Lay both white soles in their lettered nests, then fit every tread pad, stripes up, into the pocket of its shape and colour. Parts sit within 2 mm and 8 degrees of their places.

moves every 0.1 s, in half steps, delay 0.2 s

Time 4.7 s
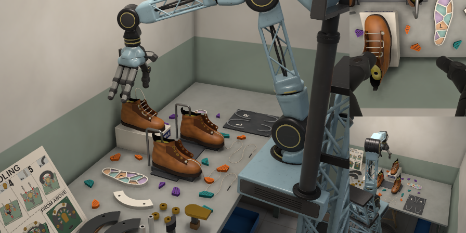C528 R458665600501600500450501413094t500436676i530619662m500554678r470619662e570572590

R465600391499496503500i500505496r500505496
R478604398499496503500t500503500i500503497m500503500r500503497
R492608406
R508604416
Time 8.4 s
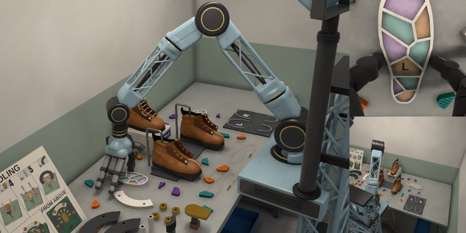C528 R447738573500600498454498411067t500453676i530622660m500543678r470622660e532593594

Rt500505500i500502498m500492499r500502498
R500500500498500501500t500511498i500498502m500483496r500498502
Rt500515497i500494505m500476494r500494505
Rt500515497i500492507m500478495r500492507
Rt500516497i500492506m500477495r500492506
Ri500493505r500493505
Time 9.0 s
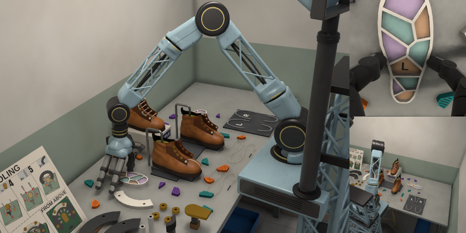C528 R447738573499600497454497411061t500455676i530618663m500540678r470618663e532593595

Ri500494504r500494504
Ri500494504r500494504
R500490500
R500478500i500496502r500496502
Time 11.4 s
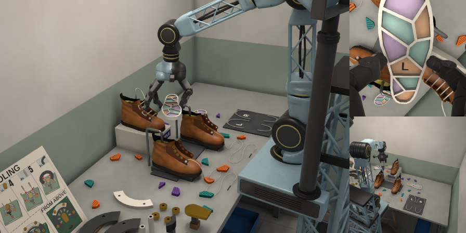C528 R500675605496600499401496515061t500456676i530595676m500540678r470595676e607565569

R614512599501588497500
R612524598501588497500
R609540598501584497500
R607556594501582497500
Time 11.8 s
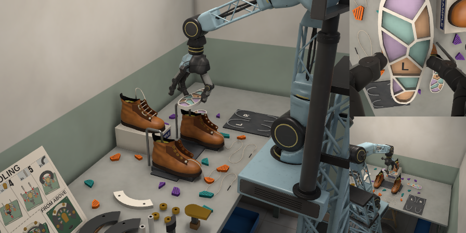C528 R524676624497600501430497571061t500456676i530595676m500540678r470595676e615565562

R603568591501580497500
R599578587501574497500
R591584582503568496500
R585588574503562496500
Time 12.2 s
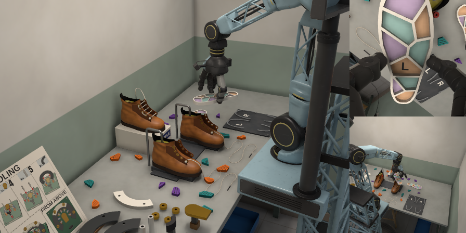C528 R545688643499600501481498598061t500456676i530595676m500540678r470595676e612565565

R578590567502554499500
R572592561502548499500
R562588550502540499500
R552582540503532498500
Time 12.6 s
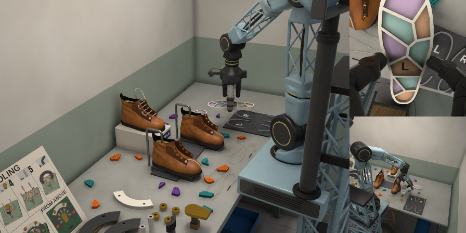C528 R562706658500600501524499597061t500456676i530595676m500540678r470595676e604565579

R538572527503520498500
R525562516502510499500e467510552
R511546508502504499500
R504530503
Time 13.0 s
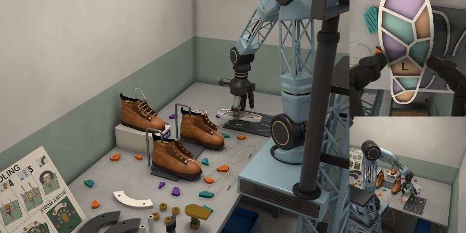C528 R572722665501600501543498590061t500456676i530595676m500540678r470595676e598567593

R503514501
hold
hold
hold
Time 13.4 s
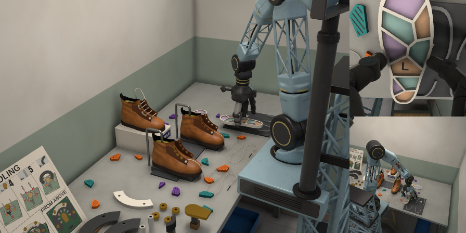C528 R573727666501600502544498590061t500456676i530595676m500540678r470595676e595568596

R509502504
R520506512
R531510519
R540512526498502501500e491506521
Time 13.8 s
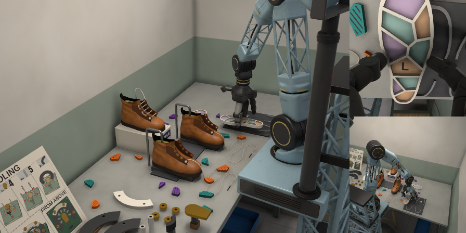C528 R575728667501600502544497590061t500456676i530595676m500540678r470595676e595568597

R540512526e490508524
R534514525e490506524
R525516516e490506524
R512518509
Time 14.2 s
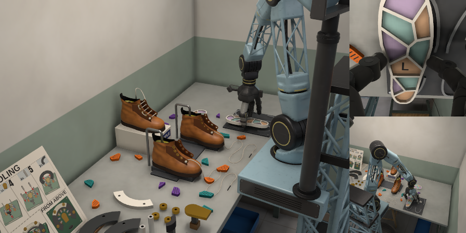C528 R583731672500600501544499590061t500456676i530595676m500540678r470595676e594569602

R504514503
R502512499
R499508498
R500508500
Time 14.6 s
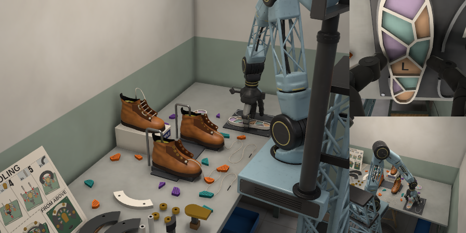C528 R584734673501600501545499589061t500456676i530595676m500540678r470595676e592570606

R500506500
R500506500
hold
hold
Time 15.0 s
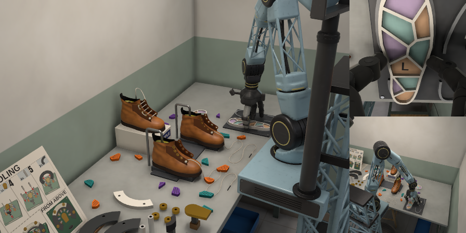C528 R584735673501600501545498589061t500456676i530595676m500540678r470595676e591571607

hold
R499500498t500512498m500483497
R497502499t500504499m500494499
Rt500499500m500501500
hold
Rt500499500
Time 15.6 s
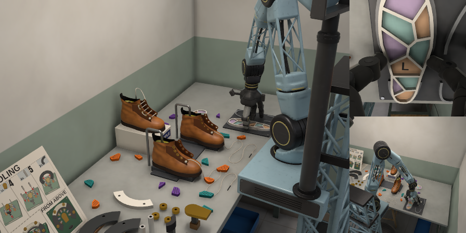C528 R584736673501600501545498590062t500455675i530595676m500541678r470595676e591571607

R500498500t500499500m500500499
R500490500t500497500m500502500
R500482500501502502500t500493500i500510495m500508500r500510495
R494474501501506502500t500490500i500517491m500511500r500517491
R482470508500514500500i500519489m500510500r500519489
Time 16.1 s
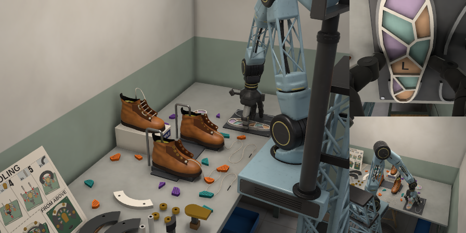C528 R584735673501600501545498589067t500453676i530595676m500543678r470595676e592570606

R452474517499532498500i500516489r500516489
R427482525499550498500i500511491r500511491
R409490530500562500500i500510492r500510492
R404496533500566500500i500507494r500507494
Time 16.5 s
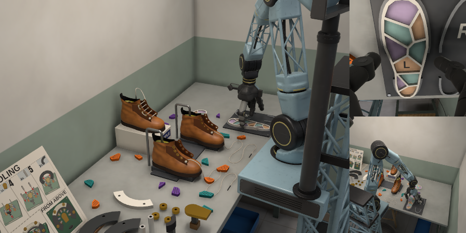C528 R577729676501600502559498581086t500444676i530616664m500554678r470616664e589570603

R402498534500568500500
R398500534500570500500
R396500535500572500500i500503497r500503497
R392504537500574500500
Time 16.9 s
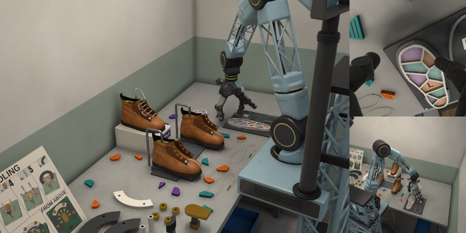C528 R557728683503600501590498543087t500444676i530622659m500554678r470622660e576574608

R389506539501578502500
R390510536501578502500
R396514535500572500500
R414516530500560500500
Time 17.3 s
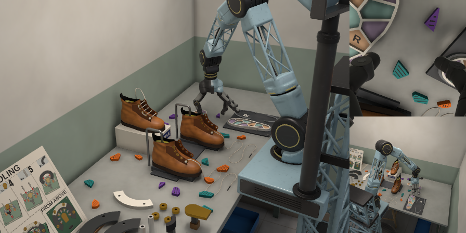C528 R534729690503600499599497489087t500444676i530622659m500554678r470622659e558582611

R444514519501538502500
R475508509501518502500
R493504504501506502500
hold
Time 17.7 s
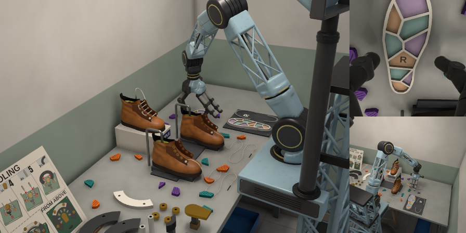C528 R519732695503600498588496453087t500444676i530622659m500554678r470622659e546589613

hold
hold
R501516497t500503500i500503497m500497500r500503497
R500532496t500505500m500495500
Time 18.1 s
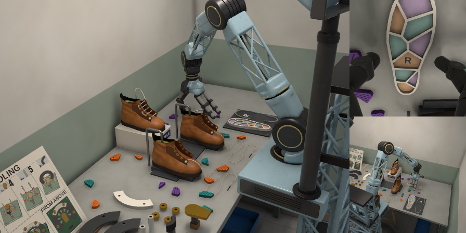C528 R518732696502600498588497452087t500444676i530622659m500554678r470622659e546589613

R501532497502500499500t500505500m500495500
R502516499t500505500i500503497m500495500r500503497
R502506499t500505500m500495500
R500502500t500505500m500495500
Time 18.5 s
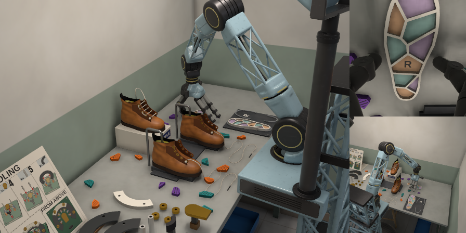C528 R518737695503600498588497452079t500448676i530621660m500550678r470621660e544591615

Rt500505500m500495500
Rt500505500m500495500
Rt500505500m500495500
Rt500505500m500495500
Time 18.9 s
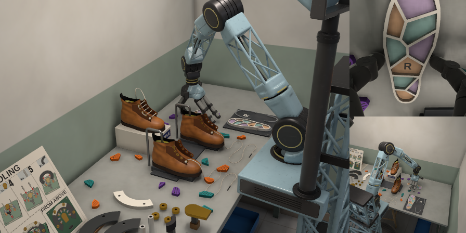C528 R518738695503600499588497452068t500453676i530621660m500544678r470621660e544591615

Rt500501500m500499500
Rt500505500i500502498m500491499r500502498
Rt500511499i500498501m500483497r500499501
Rt500515498i500495504m500477495r500495504
Rt500515497i500493505r500493506
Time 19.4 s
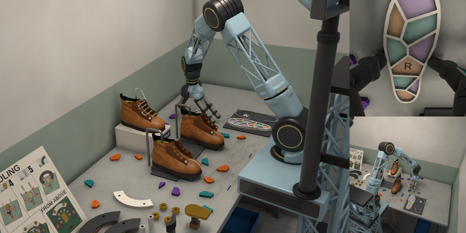C528 R518738695503600499588497452062t500455676i530619662m500540678r470620662e544591615

Rt500517497i500495504m500477495r500492506
Ri500497502r500493505
Rt500516497i500499500
Rr500499501
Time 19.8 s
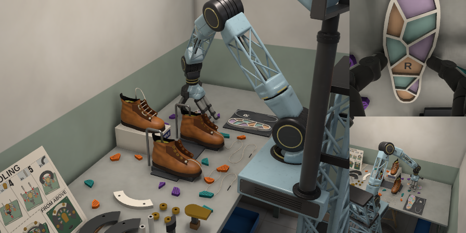C528 R518738695503600499588497452060t500456676i530609670m500540678r470610669e544591615

hold
Re486506492
Re477510488
Re476510486
